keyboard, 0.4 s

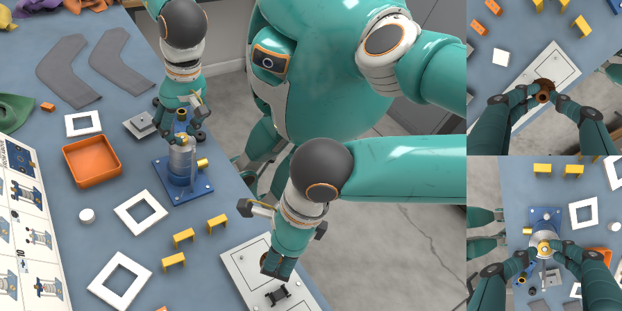R -45 481 473, 0 100 0, -83 0 -56, 20, tips 0 -19 144, 12 15 144, -12 21 147. L 134 507 230, 0 100 0, 30 0 95, 11, tips 0 14 145, 12 -14 146, -12 -14 146. Base. Camera 629, 9 75 66, 99 -12 0

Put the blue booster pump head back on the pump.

R> a1 r54 w5 q3 z13 thumb 0 -7 2 index 0 10 3 middle 0 4 0 L> x11
